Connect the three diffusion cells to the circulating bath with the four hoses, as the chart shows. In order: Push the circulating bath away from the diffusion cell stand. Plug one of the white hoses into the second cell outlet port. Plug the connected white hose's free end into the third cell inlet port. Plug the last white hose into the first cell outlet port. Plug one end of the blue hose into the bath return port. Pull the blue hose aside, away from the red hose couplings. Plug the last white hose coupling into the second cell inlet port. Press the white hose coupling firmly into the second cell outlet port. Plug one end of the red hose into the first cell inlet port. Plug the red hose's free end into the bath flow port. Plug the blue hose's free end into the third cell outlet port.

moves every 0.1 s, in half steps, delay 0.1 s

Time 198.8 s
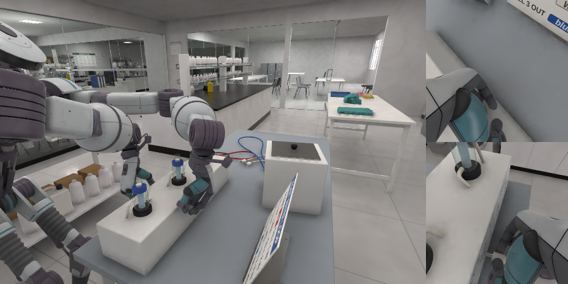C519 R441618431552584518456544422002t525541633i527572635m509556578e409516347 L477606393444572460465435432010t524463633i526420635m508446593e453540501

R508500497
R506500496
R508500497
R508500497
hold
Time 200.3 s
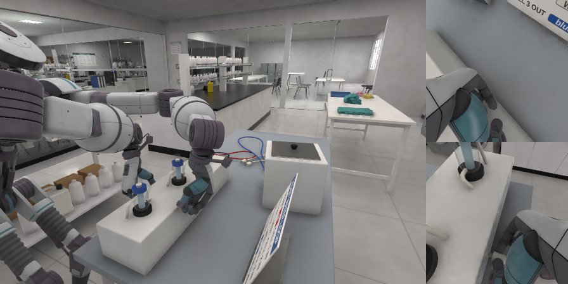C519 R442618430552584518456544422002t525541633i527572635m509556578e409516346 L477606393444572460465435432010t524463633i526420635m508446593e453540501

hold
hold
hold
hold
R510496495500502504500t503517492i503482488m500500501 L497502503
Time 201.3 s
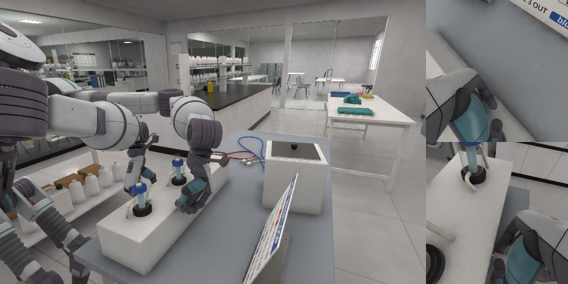C519 R444617429545588510449536422002t521542633i527572636m509556579e411516350 L476606394444572460464435433010t524463633i526420635m508446593e453540502

R525498491485508511500t507526486 L490502505
R525498491484508509500 L489502506
R523498490484506507500 L486502507m501499500
R524498488490504505500e506492522 L484502509
R522498487493502502500
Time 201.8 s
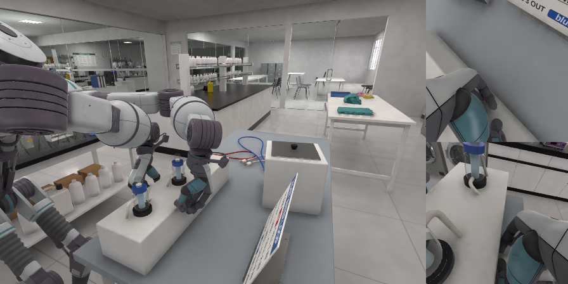C519 R445617429538592498442522422001t519543632i526573637m509556578e414515359 L475606394442572462463435433010t524463633i526420635m508446592e453540502

R523498485496500500500
Lm502500501
hold
hold
hold
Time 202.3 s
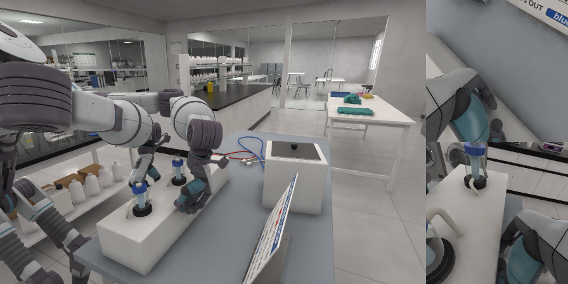C519 R445617429537593496441520422001t519543632i526573637m509556578e414515360 L475606394442572463462435434010t524463633i526420635m508446592e453540502

R507498492t506518491i505480488 L505494498
R496498499t502505498i501493497 L523482490m502499501
R490500503t500500499i500501500 L526458489
R490500505t500499499 L514442493m499500500
R490500505i500502500 L503442497e499462497
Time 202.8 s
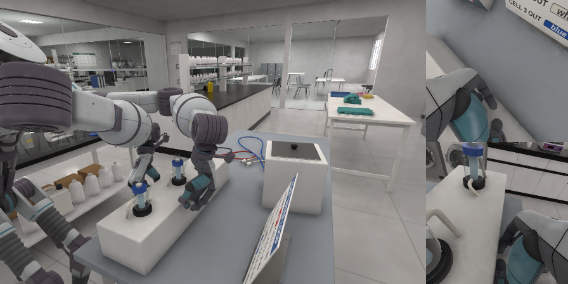C519 R444617429538592496442520421003t520542632i526574637m509556578e415515360 L479598392443572461464436432010t524463633i526420635m510445593e453537499

Rt500499500 L502454501e499468497
Rt499497500i499504500 L502476501e499488502
Rt501492502i499508499m500499505 Le500498500
Rt503490501i499509498m500499507
Rt504490502i499508498m500500507
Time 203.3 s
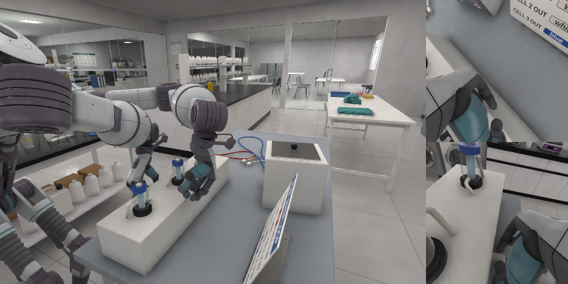C519 R443617429538592496442520421011t520536633i526580637m509555581e415516360 L480592392444573460465436432010t524463633i526420635m509445593e453533499

Rt503496500m500500508 L498502499
Ri500502500m500500507
R500498500m500499506 L498496499
hold
hold
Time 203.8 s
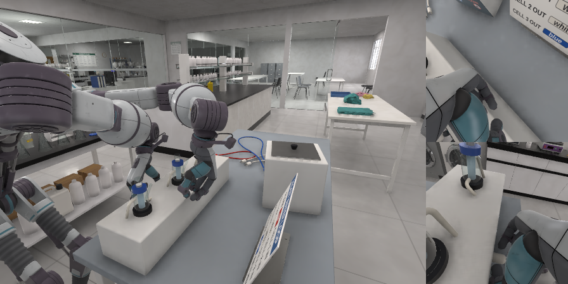C519 R443617429538592496442520421019t524531633i525586635m509554592e415515360 L479592392444573460465436432010t524463633i526420635m509445593e453533498

hold
R491476501t501497500i500503500 L500472500
R481452499 L500442500
R475424497 L497410501
R474412496t500499500e477442482 L496396500e495444496
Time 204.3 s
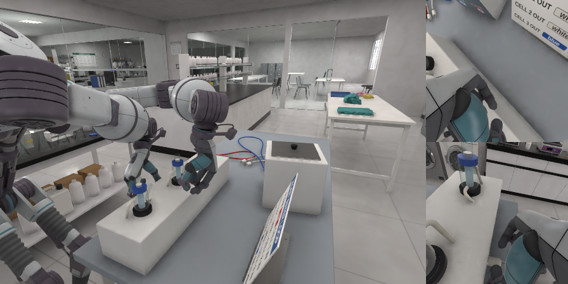C519 R441611429538592496442520421023t524528633i525588635m509554593e413512359 L480584392444573460465436432010t524463633i526420635m509445593e452530498

R480410496e475440486 L498394499e488422493
R488420497e478450489 L498406499e486426492
R494440498 L500430500e489450496
R500458500 L503452499e490460492
R504480501 L503476499e494476493
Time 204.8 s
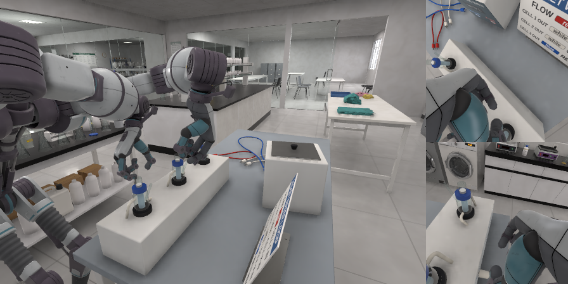C519 R437589428538592496442521421023t524528633i525589635m509554593e407498355 L479560392444573460465436432010t524463633i526420635m509445593e449512497

L500492500e496488499
Le499498502
R500500500
hold
hold
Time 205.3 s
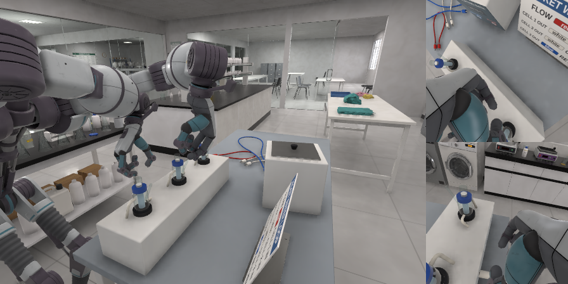C519 R437589428538593496442520421023t524528633i525589635m509554593e407498355 L479559392444573460465436432010t524463633i526420635m509445593e449511496

hold
L502502501
R501502498
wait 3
B499502499
B495506495
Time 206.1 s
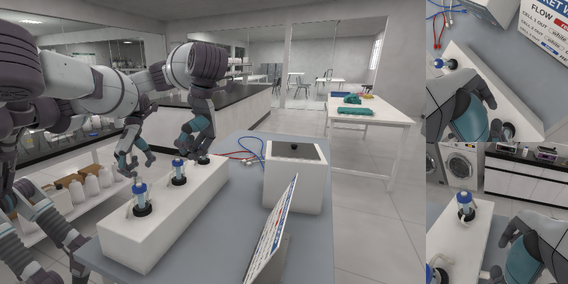C519 R437589428538593496442520421023t524528633i525589635m509554593e407498355 L479559392444573460465436432010t524463633i526420635m509445593e449511497

B490513489
B484521483
B480528478
B476532475
B474534473
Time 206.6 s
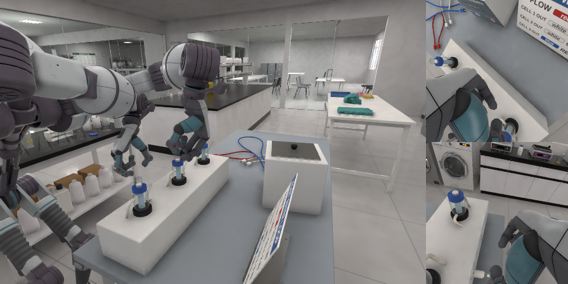C519 R432589431537593495438521424023t524528633i525589635m509554593e399498359 L473559393442573463462436433010t524463633i526420635m509445593e447511499

B474535472
B475535472
B477533474
L503502499 B479528477
B483522481
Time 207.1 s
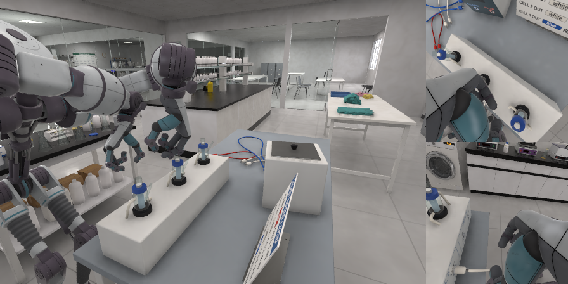C519 R421589440537592490430520431023t524528633i525589635m509554593e379498373 L457559398439573469455436438010t524463633i526420635m509445593e443511506

B488516487
B494509493
hold
hold
hold
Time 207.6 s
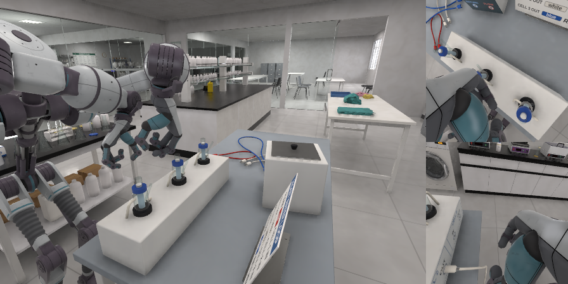C519 R418589443537592489428520434023t524528633i525589635m509554593e375498376 L453559400438573471453436440010t524463633i526420635m509445593e442511508

hold
hold
hold
hold
hold
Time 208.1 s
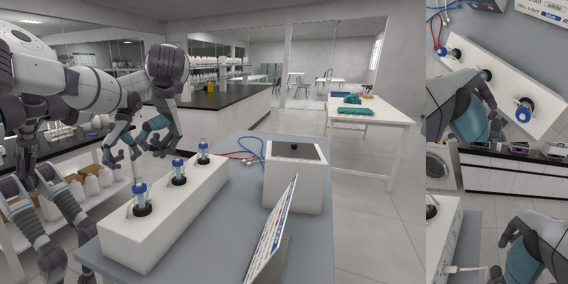C519 R418589443536592489428520434023t524528633i525589635m509554593e375498376 L453559399438573471453436440010t524463633i526420635m509445593e443511507

hold
hold
R493524506506502496500
R487552512513506490500
R482580514520512488500
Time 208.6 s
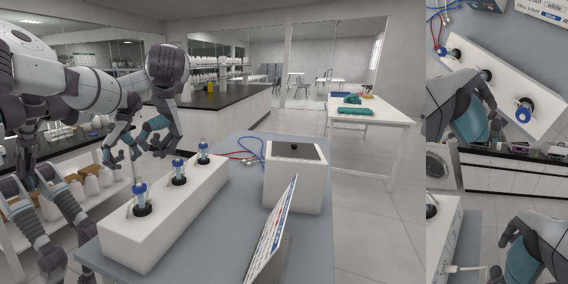C519 R418590443537592490428522434023t524528633i525589635m509554593e375499376 L453559399438573471453436440010t524463633i526420635m509445593e443511507

R480594518525516486500
R477602521529518488500e496574460
R477600521532520491500e491578458
R479592520531522493500e487578456
R479588520531524493500e481582456
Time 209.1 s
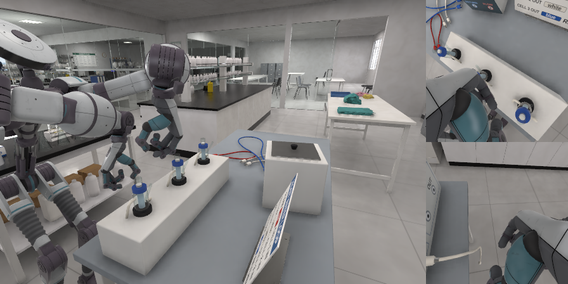C519 R413614449547588503423542452023t524528633i525589635m509554593e375516367 L453559399438573471453436440010t524463633i526420635m509445593e443511508

R481582516530526495500e475586454
R485574511529526497500e470578456
R480578507530526499500e464580454
R486568503529526497500
R486566497529526497500
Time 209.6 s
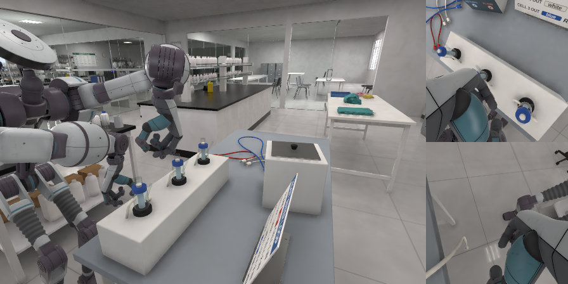C519 R408636453553584514418554484023t524528633i525589635m509554593e369537356 L453559399438573471453436440010t524463633i526420635m509445593e443511508

R488564493529526498500
R490562487530526499500
R491560484530526499500e429562451
R491556479529526498500
R492552477529526498500
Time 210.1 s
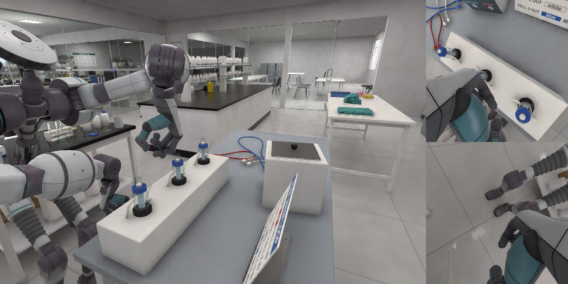C519 R405652452558578522419555518023t524528633i525589635m509554593e355556344 L453559399438573471453436440010t524463633i526420635m509445593e443511508

R490552477530526499500
R491550473530526499500
R494548472531526497500e416544467
R494548472531524497500
R495548474530524499500
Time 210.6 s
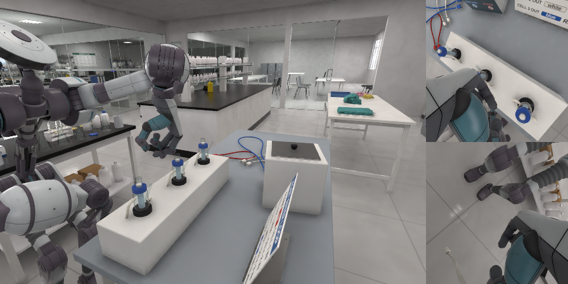C519 R403666446564572527427547550023t524528633i525589635m509554593e334570335 L453559399438573471453436440010t524463633i526420635m509445593e443511508

R495548474530524499500
R497548475533522498500
R498548478533522498500
R503548482533522498500
R506548485533520498500
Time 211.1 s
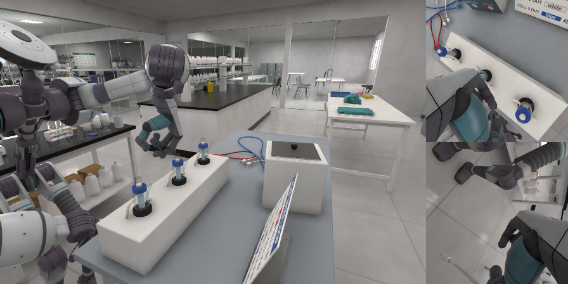C519 R402679439571562532442527577023t524528633i525589635m509554593e312586331 L453559399438573471453436440010t524463633i526420635m509445593e443511508

R509550488535520499500e431580522
R512548492536518497500e439580530
R519544497532516495500
R519542501525514497500
R521536506516510498500
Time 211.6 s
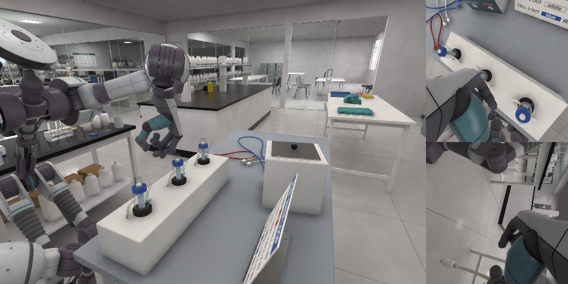C519 R405691437577552537455504589023t524528633i525589635m509554593e297606339 L453559399438573471453436440010t524463633i526420635m509445593e443511508

R520530508
R514518508
hold
hold
R498500499
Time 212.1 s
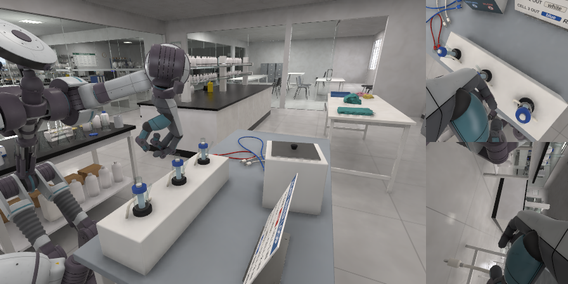C519 R408697439579550537458500591023t524528633i525589635m509554593e297611343 L453559399437573471453436440010t524463633i526420635m509445593e443511508

hold
hold
R508520501
R515544500
R522568500498500499500
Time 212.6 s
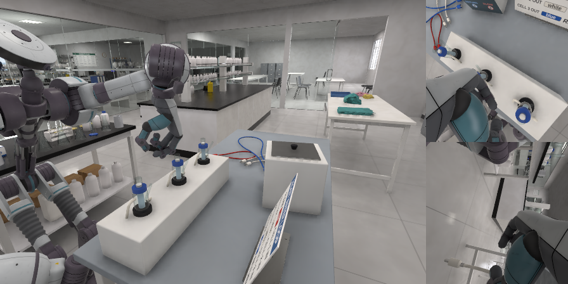C519 R409698438579550536458500591023t524528633i525589635m509554593e297612344 L453559399438573471453436440010t524463633i526420635m509445593e443511507

R525580497
R530582505498500499500
R536574508498500499500
R536556512
R534538511
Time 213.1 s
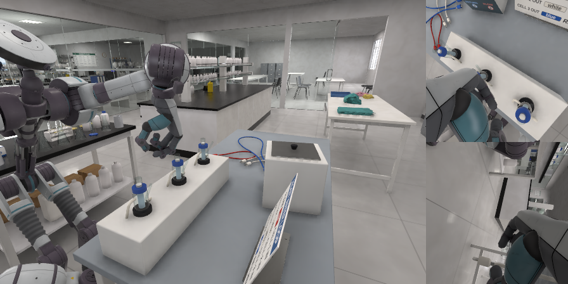C519 R417719439579550537457501590023t524528633i525589635m509554593e305626358 L453559399438573472453436440010t524463633i526420635m509445593e443511507

R527524513
R520514510
R511506504
hold
hold
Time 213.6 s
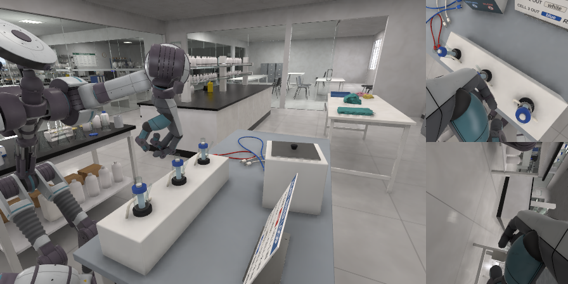C519 R422724442579550537457501590023t524528633i525589635m509554593e309629362 L453559399438573472453436440010t524463633i526420635m509445593e443511507

hold
R481488493
R462470483
R449444476
R450424478
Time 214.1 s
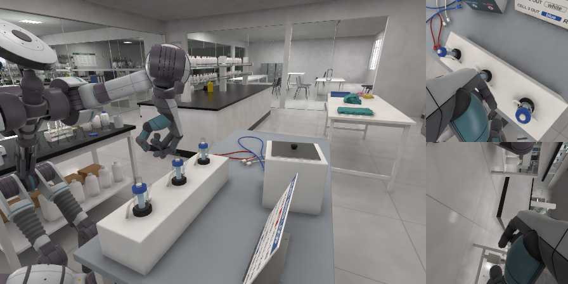C519 R417720439579550536457502590023t524528633i525589635m509554593e306626358 L453559399437573471453436440010t524463633i526420635m509445593e443511508

R458418481e461444440
R467426485e471448448
R477442489501498498500e478460463
R483458493
R491480496
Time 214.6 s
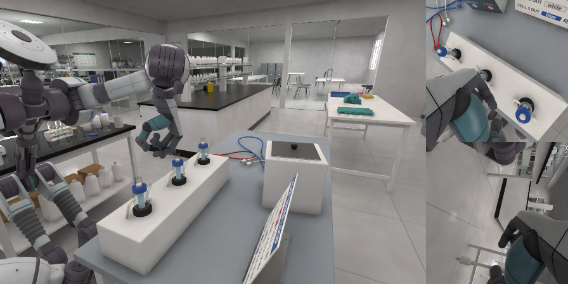C519 R408701435579550536458502591023t524528633i525589635m509554593e297613344 L453559399437573471453436440010t524463633i526420635m509445593e443511508

R498494499500500500500
hold
hold
R510520506
R521542513
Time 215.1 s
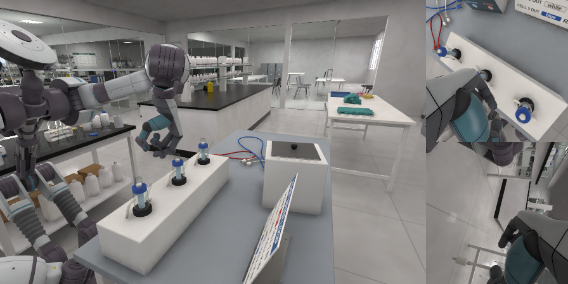C519 R408701435579550536458502590023t524528633i525589635m509554593e296612344 L453559399438573471453436440010t524463633i526420635m509445593e443511507

R531566519502500501500
R539578522
R544580526
R545572527
R544554524
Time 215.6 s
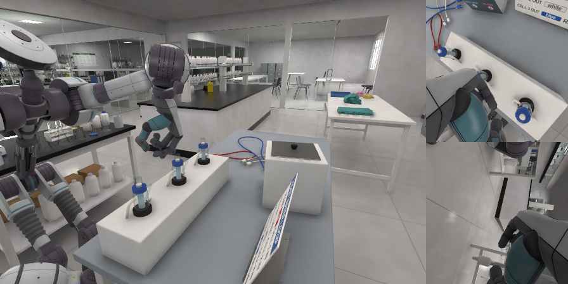C519 R418720441579549537457501590023t524528633i525589635m509554593e306626358 L453559399438573472453436440010t524463633i526420635m509445593e443511507

R539536520499502502500
R529524514
R522516511
R511508504
hold
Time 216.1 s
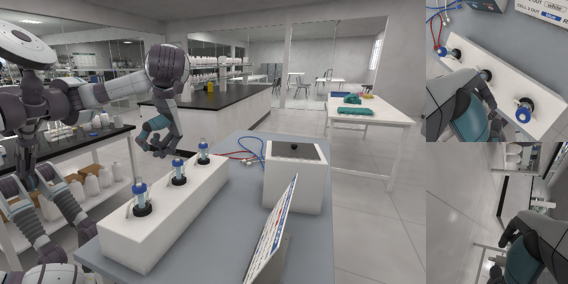C519 R425726445579550537457501590023t524528633i525589635m509554593e312630365 L453559399438573472453436440010t524463633i526420635m509445593e443511507

hold
hold
hold
hold
hold
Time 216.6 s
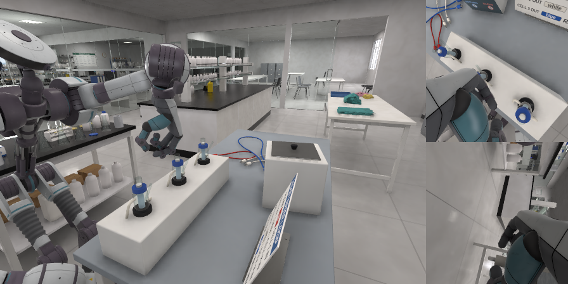C519 R425726444579550536458501591023t524528633i525589635m509554593e313630365 L453559399438573471453436440010t524463633i526420635m509445593e443511507

R500494494497500501500t500503500i500497500
R501490487495500502500t500505500i500495500
R501488486495500502500i500495500
R500492489497500503500t500503500i501495500
R500496494i501495500
Rt500501500i501495500
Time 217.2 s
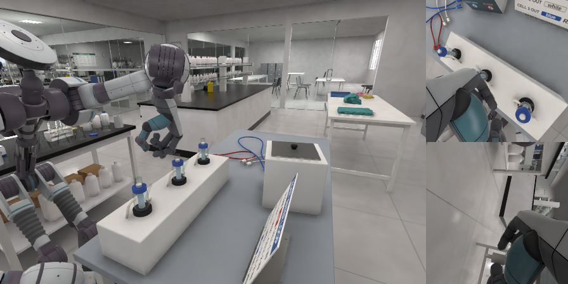C519 R425724442578553534458503591015t524533633i526583635m509554593e314627361 L453559399437573471453436440010t524463633i526420635m509445593e443511507

Rt500502500i500495500
Rt500503500i500495500
Rt500504500i500495500
Rt500504500i501495500
Rt500504500i501495500
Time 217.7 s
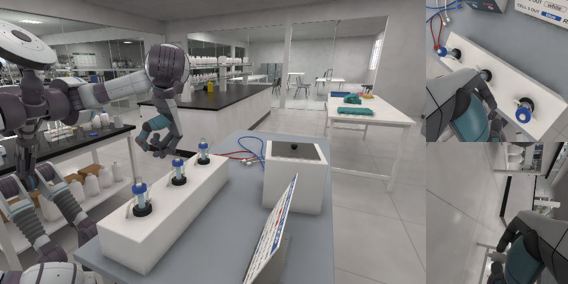C519 R425724442578553534458503591008t524536634i527575636m509554593e314627361 L453559399438573471453436440010t524463633i526420635m509445593e443511507

Ri501495500
Rt500502498i500496498m500500499
Rt501506496i501493495m500500496
Rt501510495i502490494
Ri502491495m500500496
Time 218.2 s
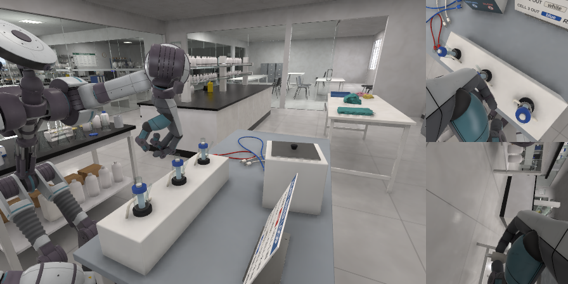C519 R425724442578553534458503591004t524538633i527571635m509554591e314627361 L453559399438573471453436440010t524463633i526420635m509445593e443511507

R496498500499500502500t501512496i502490495m500500496
R477488504497500507500m500500496
R457476507493500517500i502489495m500500496
R435464511488498525500m500500496
R420454512486498531500
